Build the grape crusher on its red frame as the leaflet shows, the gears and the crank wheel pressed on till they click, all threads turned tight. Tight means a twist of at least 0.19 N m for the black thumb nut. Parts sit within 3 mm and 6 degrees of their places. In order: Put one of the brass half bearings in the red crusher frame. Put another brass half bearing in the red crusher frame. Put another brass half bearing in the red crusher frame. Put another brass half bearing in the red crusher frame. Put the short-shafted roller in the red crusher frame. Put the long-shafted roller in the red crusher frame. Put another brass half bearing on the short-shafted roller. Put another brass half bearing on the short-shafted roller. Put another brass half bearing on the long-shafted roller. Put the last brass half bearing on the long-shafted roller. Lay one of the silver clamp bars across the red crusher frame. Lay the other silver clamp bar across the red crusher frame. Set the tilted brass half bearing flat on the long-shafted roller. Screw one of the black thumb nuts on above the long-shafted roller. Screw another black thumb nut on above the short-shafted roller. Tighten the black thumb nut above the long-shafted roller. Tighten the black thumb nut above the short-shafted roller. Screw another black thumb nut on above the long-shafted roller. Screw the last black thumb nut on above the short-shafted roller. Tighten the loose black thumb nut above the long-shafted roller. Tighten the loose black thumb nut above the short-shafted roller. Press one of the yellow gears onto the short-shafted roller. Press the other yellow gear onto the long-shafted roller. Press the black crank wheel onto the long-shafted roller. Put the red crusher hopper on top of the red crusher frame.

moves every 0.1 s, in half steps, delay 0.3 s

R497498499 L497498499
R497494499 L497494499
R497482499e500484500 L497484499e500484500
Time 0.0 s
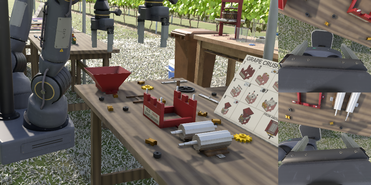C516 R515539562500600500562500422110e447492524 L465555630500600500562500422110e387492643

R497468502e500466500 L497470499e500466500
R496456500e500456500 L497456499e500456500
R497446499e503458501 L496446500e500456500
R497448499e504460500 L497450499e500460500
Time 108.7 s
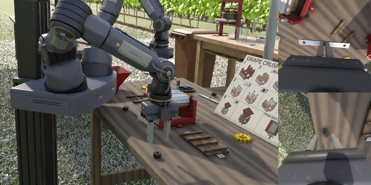C516 R522610516499600500592500539044e458512493 L529587660500600501420499560007e488468686

R499498503 L482482364498532501500
L484484363498532501500
L485488372497532499500
L486504393497530499500
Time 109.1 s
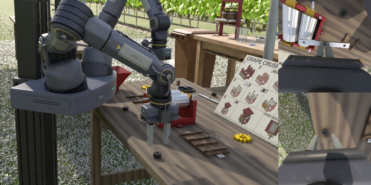C516 R522612517499600500592500539044e458514493 L525583630500600501437499577007e493467675

L488522425500524500500
L494534461500516500500
L499532491
L500520504497502499500
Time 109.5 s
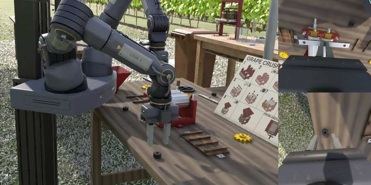C516 R522612516499600500592500539044e458514493 L521583605500600501456499590007e501470660

hold
L499498503
hold
hold
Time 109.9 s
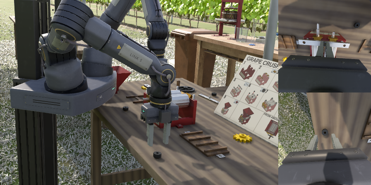C516 R522612517499600500592500539044e458514493 L521589601500600500461500592007e505474653

hold
R499498503 L498498504
R499498506 L499500506
L499500506
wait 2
L499498503
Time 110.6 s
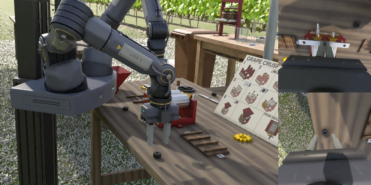C516 R522612517499600501592500539044e458514493 L521589602500600500461500592007e505474653

L499500506498498501500
L499502506
L499504503
L498504501
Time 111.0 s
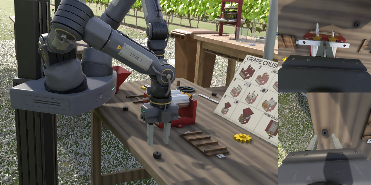C516 R522612517499600500592500539044e458514493 L521590602500600500461500592007e505474653

L498506501
L498510504
L499514503
L499514503
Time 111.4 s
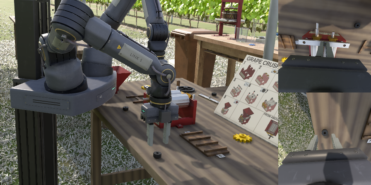C516 R522612517499600500592500539044e458514493 L521591602499600500460500592007e506474653

L498512501
L497510502
L498508504
L499504503
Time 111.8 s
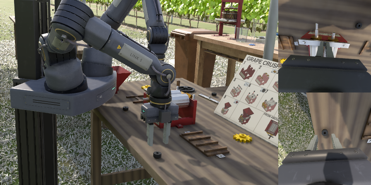C516 R522612517499600500592500539044e458514493 L521594602499600500460500592007e507475652

hold
hold
L499500503500500500519
hold
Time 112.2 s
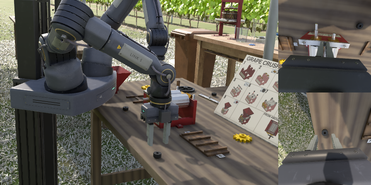C516 R522612517499600500592500539044e458514493 L521596602499600500460500592007e508476650

hold
hold
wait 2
L498492504
L498476504
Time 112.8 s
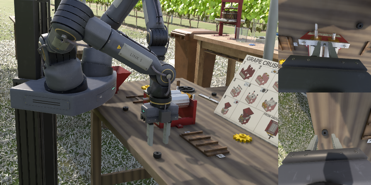C516 R522612517499600500592500539044e458514493 L521596602499600500460500592026e508476650

L506460510
L521450525
L546456549500498500500
L571476578
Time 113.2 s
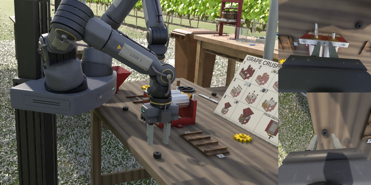C516 R522612517499600500592500539044e458514493 L521593603499600500460500592026e507475652

L588494598500498500500e507504555
L595500605
L593500602
L593502602502498499500
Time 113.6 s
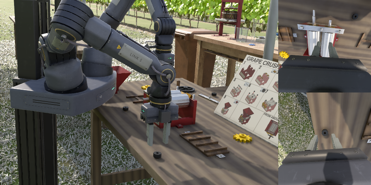C516 R522612517500600500592500539044e458514493 L531585612499600500459500591026e505473664

L594502603
L594502603500498500500
L592504603
L591508601501498497500
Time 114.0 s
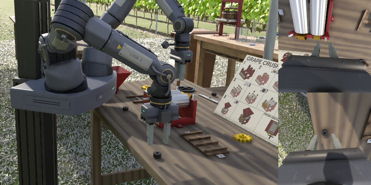C516 R522612517499600500592500539044e458514493 L552585635499600500458500591026e508476675

L588516605
L583530604502498499500
L576546604500498500500
L567560602
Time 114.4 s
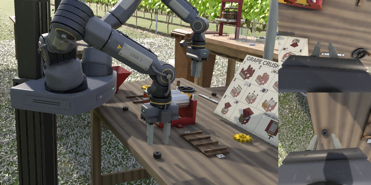C516 R522612517500600500592500539044e458514493 L573587657499600500457500590026e515483683

R498498501 L553568587501498497500
L538570563
L523560535
L509548513
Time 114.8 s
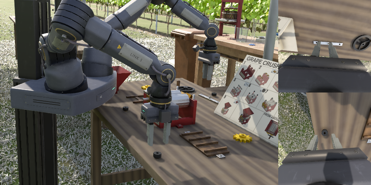C516 R522612517499600500592500539044e458514493 L590596679499600500456500590026e525497690

L501528502
hold
L497500499
hold
